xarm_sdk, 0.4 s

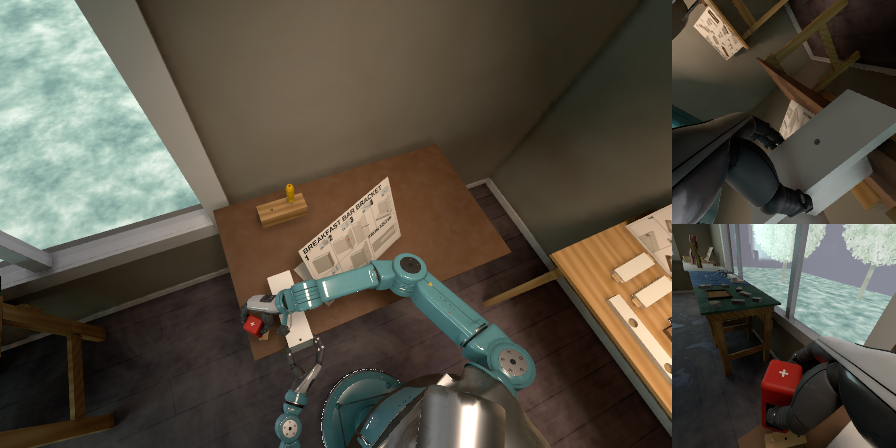R 538 146 986, -21 51 -83, 94 33 -3, 35, tips 10 21 123, 21 70 125, 5 73 126. L 428 67 855, 95 -30 -8, 31 95 1, 69, tips 15 -6 124, 21 -90 125, 4 -90 125. Base. Camera 328 107 1910, 31 -34 -89, -64 -77 7
right.set_servo_cartesian([538.0, 145.5, 986.3, -177.7, -33.3, 108.2])
right.set_gripper_position(312)
right.move_thumb(9.8, 21.2, 123.3)
right.move_index(20.6, 70.2, 125.4)
right.move_middle(4.6, 72.7, 125.7)
left.set_servo_cartesian([428.1, 67.1, 855.3, 175.6, 85.2, 157.8])
left.set_gripper_position(613)
left.move_thumb(15.3, -6.0, 124.5)
left.move_index(20.8, -90.0, 125.4)
left.move_middle(4.0, -90.5, 125.3)
base.move(0.0, 0.0, 0.0)

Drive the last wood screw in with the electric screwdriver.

right.set_servo_cartesian([538.4, 145.5, 988.9, -178.0, -33.4, 108.3])
right.set_gripper_position(179)
right.move_thumb(16.7, 64.2, 105.4)
right.move_index(20.1, 41.5, 114.3)
right.move_middle(4.2, 55.8, 119.6)
left.set_servo_cartesian([428.8, 67.1, 855.4, 176.6, 85.2, 158.9])
left.set_gripper_position(483)
left.move_thumb(19.5, -53.3, 112.5)
left.move_index(20.2, -56.3, 121.2)
left.move_middle(3.9, -71.8, 123.1)
base.move(0.1, 0.0, 0.0)
